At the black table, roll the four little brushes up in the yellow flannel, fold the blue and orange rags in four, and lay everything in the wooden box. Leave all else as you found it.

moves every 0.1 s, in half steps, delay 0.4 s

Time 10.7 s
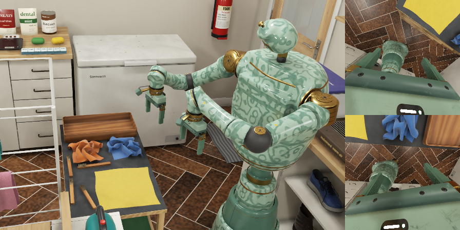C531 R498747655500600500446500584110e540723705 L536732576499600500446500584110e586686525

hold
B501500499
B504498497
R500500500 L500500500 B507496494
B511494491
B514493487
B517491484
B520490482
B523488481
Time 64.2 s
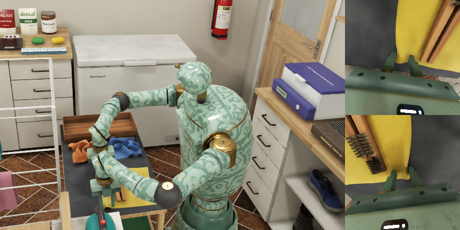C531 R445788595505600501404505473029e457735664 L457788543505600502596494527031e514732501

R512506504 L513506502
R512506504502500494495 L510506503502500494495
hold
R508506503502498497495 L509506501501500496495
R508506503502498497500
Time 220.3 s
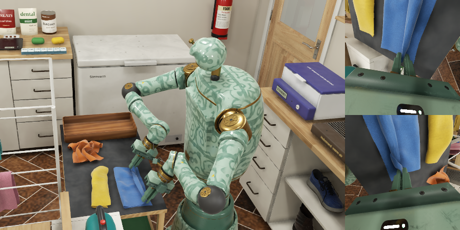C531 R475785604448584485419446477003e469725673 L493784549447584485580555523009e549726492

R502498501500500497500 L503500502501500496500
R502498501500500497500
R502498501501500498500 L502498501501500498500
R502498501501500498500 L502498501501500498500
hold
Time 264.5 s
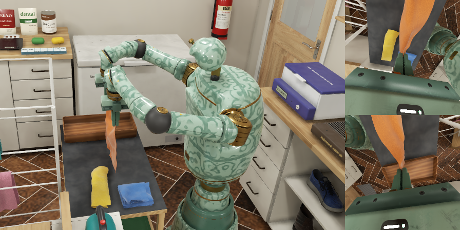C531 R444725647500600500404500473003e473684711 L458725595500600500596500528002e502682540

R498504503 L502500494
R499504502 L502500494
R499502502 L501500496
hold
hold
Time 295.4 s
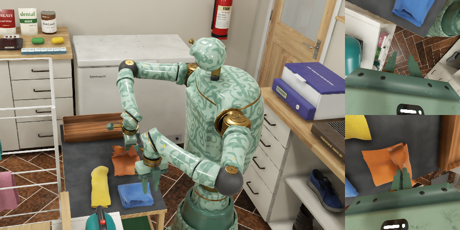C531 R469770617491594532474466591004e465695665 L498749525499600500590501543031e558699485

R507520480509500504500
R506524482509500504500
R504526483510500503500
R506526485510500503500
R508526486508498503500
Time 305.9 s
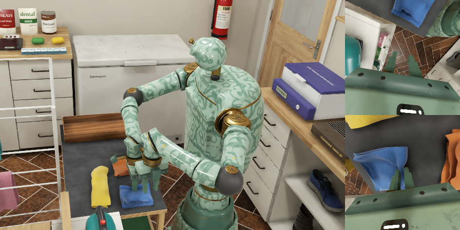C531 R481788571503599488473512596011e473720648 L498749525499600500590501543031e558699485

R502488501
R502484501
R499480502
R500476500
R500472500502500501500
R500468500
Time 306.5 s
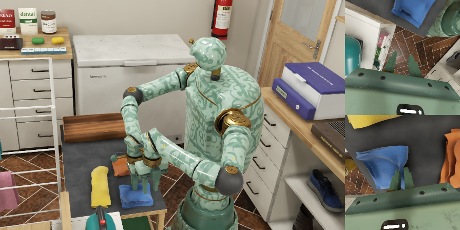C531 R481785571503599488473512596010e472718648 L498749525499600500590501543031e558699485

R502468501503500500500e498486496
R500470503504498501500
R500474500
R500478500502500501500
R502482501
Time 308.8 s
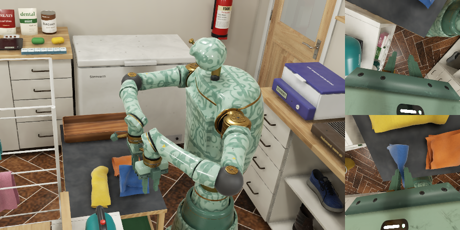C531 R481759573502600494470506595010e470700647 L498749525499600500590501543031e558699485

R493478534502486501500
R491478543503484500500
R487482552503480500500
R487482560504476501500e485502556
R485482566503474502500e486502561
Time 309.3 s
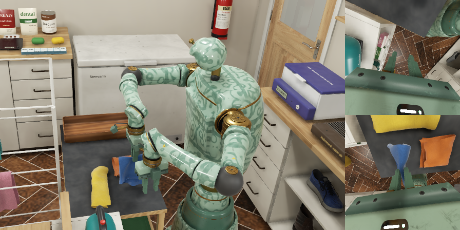C531 R480751576501600496465504593010e470694649 L498749525499600500590501543031e558699485

R485486570502474501500
R485488573503474500500
R485490573503472500500
R486492571503472500500
R487494570503474500500
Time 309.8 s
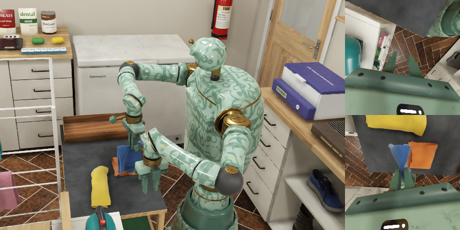C531 R477746591500600498447502585010e466693663 L498749525499600500590501543031e558699485

R488496565503474500500
R488498565502474501500e505518565
R488500568500474500500
R489498573501472498500
R490498576503472500500
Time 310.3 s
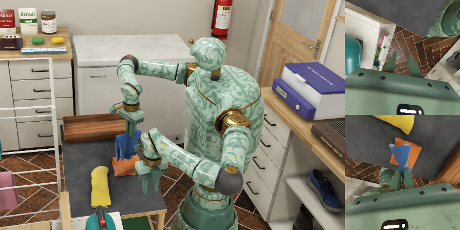C531 R473744610500600499427501569010e465693681 L498749525499600500590501543031e558699485

R488498575502470501500
R490500576502470501500
R490498576501472498500
R491498575501472498497e532518565
R491498575502472501497
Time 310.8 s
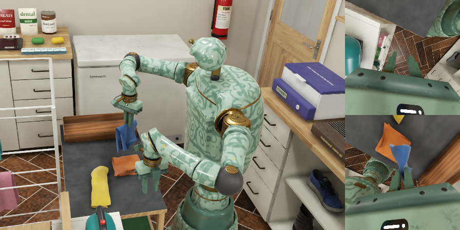C531 R469743628501600499412501548010e468697700 L498749525499600500590501543031e558699485

R492500573502472501497
R492498573501472498497
R493500569501474498497
R494500564502476501497
R496500561502478501497
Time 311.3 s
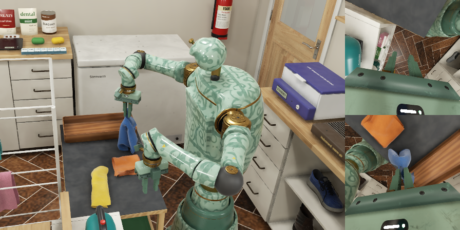C531 R467743649500600499402501522009e476701719 L498749525499600500590501543031e558699485

R495498558500480500500
R496500554500480500500
R497502552503482500500
R497502552503482500497
R498502550500482500500
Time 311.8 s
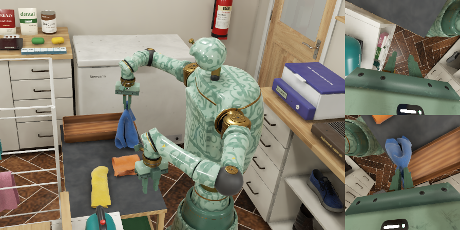C531 R465743667500600500400500498009e488703734 L498749525499600500590501543031e558699485

R498504548500484500500
R498506540500486500500
R498506530500490500500
R502508521502494501500
R502510514502498501497
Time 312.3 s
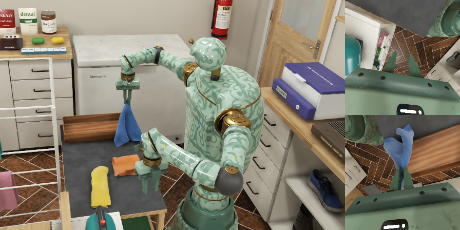C531 R464744681501600500402501481009e499702742 L498749525499600500590501543031e558699485

R503514507
R502518504
R502520501
R502518501
R502514501
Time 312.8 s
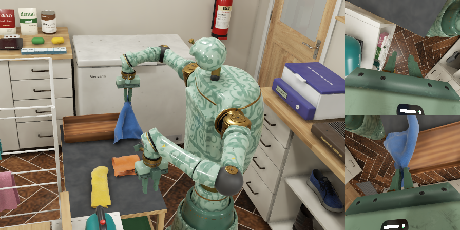C531 R464746689500600500404500473008e505702746 L498749525499600500590501543031e558699485

R502508501
hold
hold
hold
hold
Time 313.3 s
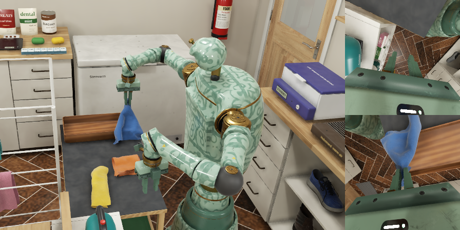C531 R464751689501600500404501473008e506703747 L498749525499600500590501543031e558699485

hold
hold
hold
hold
hold
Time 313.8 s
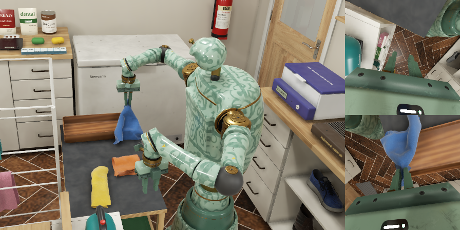C531 R464751689500600500404501473008e506703747 L498749525499600500590501543031e558699485

hold
hold
R499486494
R499472487499500502500
R500462483498500503500
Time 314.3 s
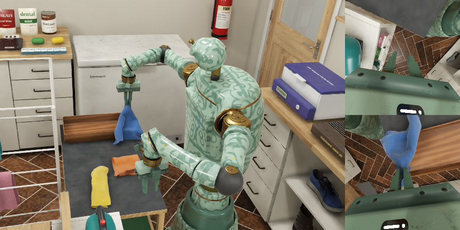C531 R464751689500600500404501473008e506703747 L498749525499600500590501543031e558699485

R501456481499500504500
R501452478499500504500
R500450476
R500448473499500504500
R501450471499500504500
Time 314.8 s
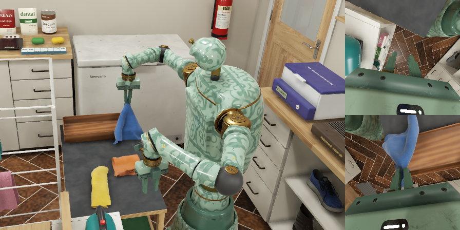C531 R464746687499600499404499473008e504702746 L498749525499600500590501543031e558699485

R502454470498500503500
R502460467498500503500
R502466462499500504500
R503468461499500504500
R505468455499500504500
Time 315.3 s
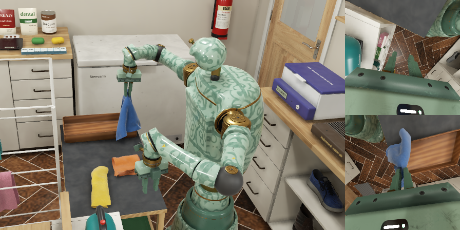C531 R464733680495600499404495473008e498700742 L498749525499600500590501543031e558699485

R507468449497500505500
R508472444498500506500e468466465
R507474441498500506500e467466460
R509476440
R510478438498500503500
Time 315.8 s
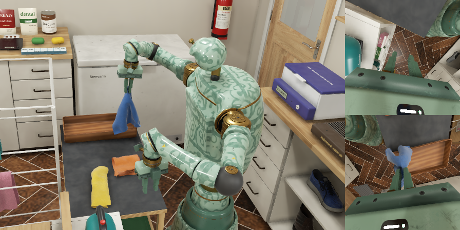C531 R464723670492600498404491473008e489695735 L498749525499600500590501543031e558699485

R510484438498500503500
R510488438498500503500
R512494435498500503500
R510496434
R512498432499500502500
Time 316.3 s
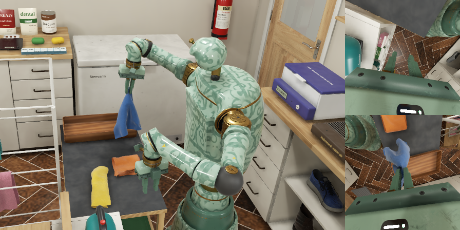C531 R467716652487599497405486473008e478686720 L498749525499600500590501543031e558699485

R513496430e474490433
R514496429e476494427
R515498427499500502500
R514498429
R514498432
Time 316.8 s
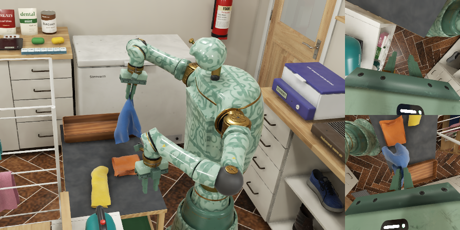C531 R469715636485599496405485473008e472682707 L498749525499600500590501543031e558699485

R515500434
R514500436
R515500437
R514498439e500502438
R515498437
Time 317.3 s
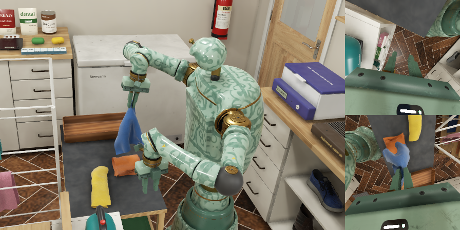C531 R472715617484599496405484473008e468678687 L498749525499600500590501543031e558699485

R515500437
R515500437
R515500437
R514500439
R513500443
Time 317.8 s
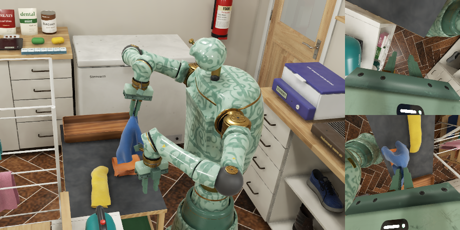C531 R476715600485599496405484473008e468677670 L498749525499600500590501543031e558699485

R514500446e513510448
R513502450e515512452
R512502455
R509500460
R508498469
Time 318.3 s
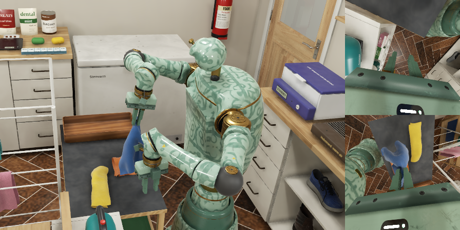C531 R480715583485599496405484473008e472676653 L498749525499600500590501543031e558699485

R507500476
R504500488
R502500497499500502500
hold
hold
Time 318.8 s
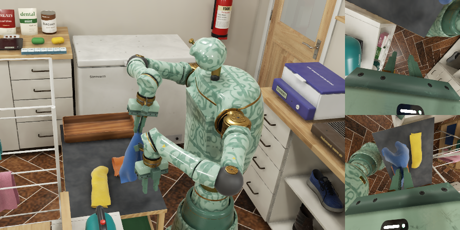C531 R483715571485599496405484473008e477677641 L498749525499600500590501543031e558699485

hold
R500498500
hold
hold
hold
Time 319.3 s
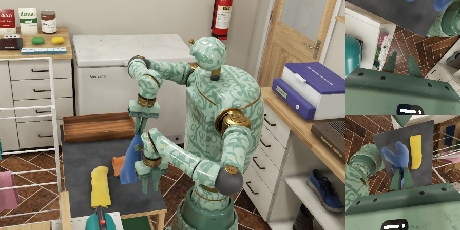C531 R483716570484599496405483473008e477677641 L498749525499600500590501543031e558699485

hold
hold
hold
hold
hold
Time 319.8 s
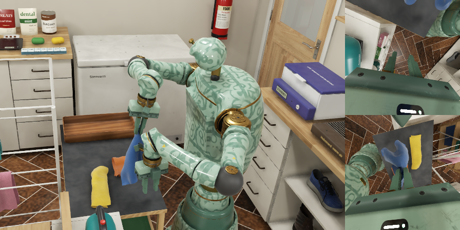C531 R483715569484599496405483473008e477677640 L498749525499600500590501543031e558699485

hold
hold
hold
hold
hold
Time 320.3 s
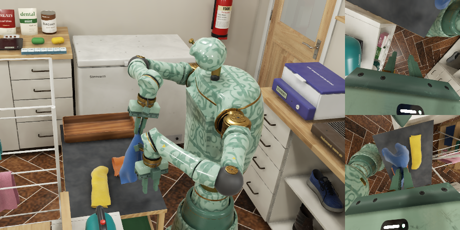C531 R483715569484599496405483473008e477677641 L498749525499600500590501543031e558699485

hold
hold
hold
hold
hold
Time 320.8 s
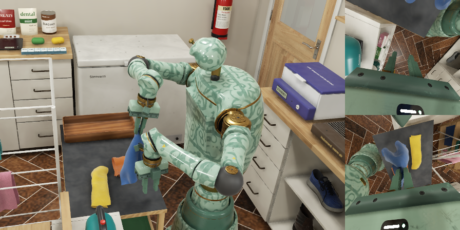C531 R483715569484599496405483473008e477677641 L498749525499600500590501543031e558699485

hold
hold
hold
hold
hold
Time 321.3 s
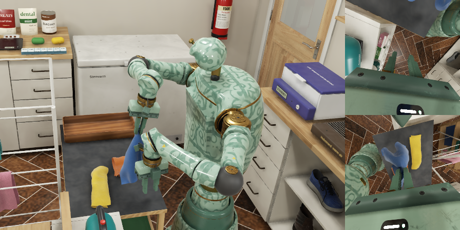C531 R483715569484599496405483473008e477677641 L498749525499600500590501543031e558699485

hold
hold
hold
hold
hold
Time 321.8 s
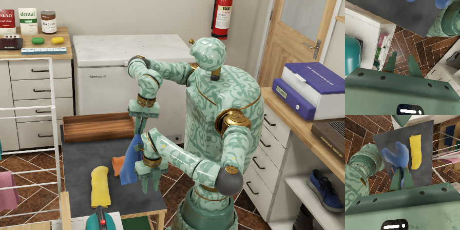C531 R483715569484599496405483473008e477677641 L498749525499600500590501543031e558699485

hold
hold
hold
hold
hold
hold
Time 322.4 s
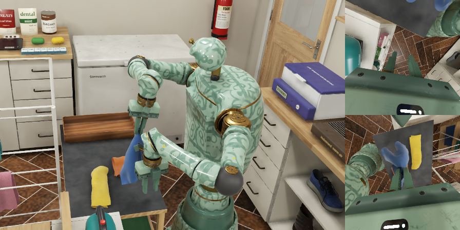C531 R483715569484599496405483473008e477677641 L498749525499600500590501543031e558699485

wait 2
R503500500500492500500
R504502501502486501500
R504504501503484500500
R506504499503482500500
R506504499503478500500
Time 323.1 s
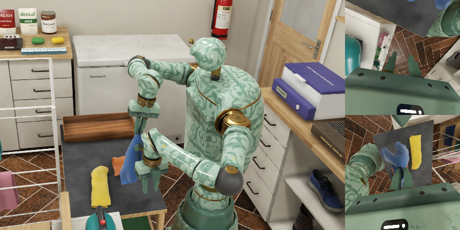C531 R483715569484599495406483471008e477678640 L498749525499600500590501543031e558699485

R507504500504478501500
R507504500506476499500
R508504499506474499500
R508506499504474501500
R508506499504472501500e500522490
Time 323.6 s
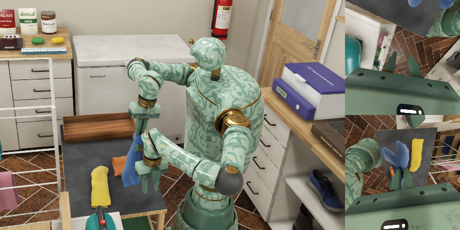C531 R484717569485599496412485454008e477680640 L498749525499600500590501543031e558699485

R508506499504472498500
R507506500504472498500
R507508500504472501497
R508506499504472501500
R508506499506472499500e502500497
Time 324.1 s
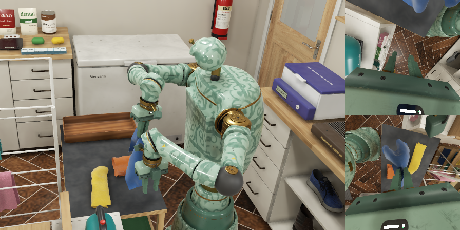C531 R486718569486599496425487435008e477683638 L498749525499600500590501543031e558699485

R509508501504472498497
R509508501503470500500
R509508501504470498500e501506496
R510508500506468499500e502498497
R510508500506466499500e501506498
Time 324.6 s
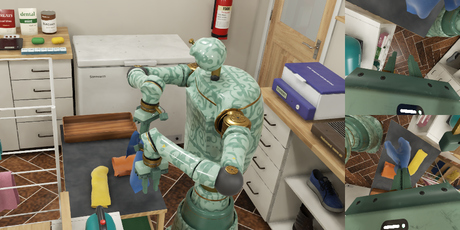C531 R488720568488599497445491417003e477687637 L498749525499600500590501543031e558699485

R512510501504464498500e500512497
R512512501504462498500e500508497
R510512503504462498500e500508497
R512510501504462498500
R512512501504464498500e501516496
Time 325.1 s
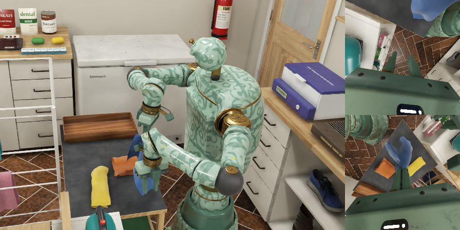C531 R490723568491600498476496403002e477689636 L498749525499600500590501543031e558699485

R509514501504466498500e499506502
R509514501502470497500e500508497
R509512501502474497500
R506514502501478498500
R504514501501484498500
